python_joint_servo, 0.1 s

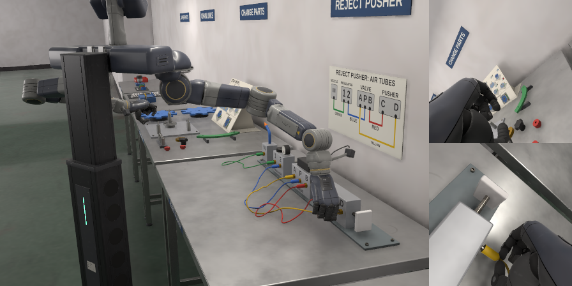R joints 44 76 100 62 -90 -59 23, 181 -706 42, 20 27 -94, -59 -73 -34, 0, tips 17 37 107, 19 54 108, 7 44 74, -10 40 66, -21 39 59. L joints 107 80 -118 121 -33 -9 91, 450 320 193, 61 0 -79, -75 31 -58, 11, tips 17 -29 106, 17 -65 107, 6 -43 74, -10 -40 66, -22 -39 60. Torso joints 650. Base. Camera -1033 -1298 631, 74 62 -25, 63 -77 -4
right.servo_j([0.772, 1.331, 1.747, 1.080, -1.567, -1.033, 0.404])
right.gripper.move(0.000)
right.move_thumb(0.017, 0.037, 0.107)
right.move_index(0.019, 0.054, 0.108)
right.move_middle(0.007, 0.044, 0.074)
right.move_ring(-0.010, 0.040, 0.066)
right.move_little(-0.021, 0.039, 0.059)
left.servo_j([1.862, 1.396, -2.059, 2.113, -0.578, -0.158, 1.580])
left.gripper.move(0.011)
left.move_thumb(0.017, -0.029, 0.106)
left.move_index(0.017, -0.065, 0.107)
left.move_middle(0.006, -0.043, 0.074)
left.move_ring(-0.010, -0.040, 0.066)
left.move_little(-0.022, -0.039, 0.060)
torso.move(0.650)
base.move(0.000, 0.000, 0.000)

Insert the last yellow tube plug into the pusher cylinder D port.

right.servo_j([0.779, 1.329, 1.738, 1.059, -1.580, -1.046, 0.441])
right.move_thumb(0.017, 0.041, 0.106)
right.move_index(0.020, 0.049, 0.107)
right.move_ring(-0.010, 0.041, 0.066)
left.servo_j([1.861, 1.397, -2.060, 2.113, -0.578, -0.159, 1.580])
left.move_little(-0.021, -0.039, 0.060)
